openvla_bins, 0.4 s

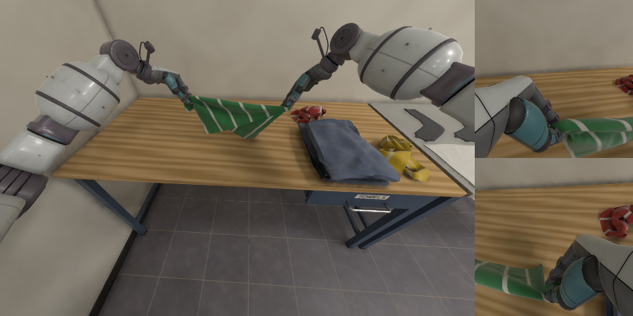R 204 -221 646, -60 78 17, 5 -18 98, 0, tips 20 48 153, 30 65 155, 6 59 154. L -212 -250 679, 57 66 50, -7 64 -77, 0, tips 22 -45 154, 31 -63 155, 5 -60 154. Base. Head 5 45. Camera 1326, 0 -71 -71

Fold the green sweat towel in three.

120 154 145 129 128 125 0 128 128 128 128 128 128 128 128 128 124 156 146 133 126 129 0 128 128 128 128 128 128 128 128 128 128 128 128 128 128
